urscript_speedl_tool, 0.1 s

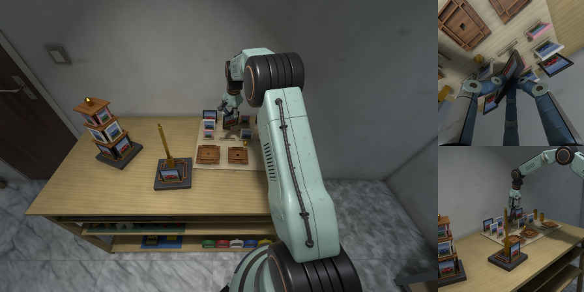R 59 558 734, -2 97 23, -36 -22 91, 3, tips 0 -16 146, 5 4 146, -6 4 146. Base. Head -34 47. Camera 764, 0 73 68, 100 0 0

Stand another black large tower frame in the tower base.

speedl(in_tool([0.223, -0.050, 0.003, 0.12, 0.25, -1.35]), a=5)
rq_move(250)
set_thumb([0.000, 0.000, 0.000])
set_index([0.000, 0.000, 0.000])
set_middle([0.000, 0.000, 0.000])
set_base([0.000, 0.000, 0.00])
set_head([0.00, 0.00])
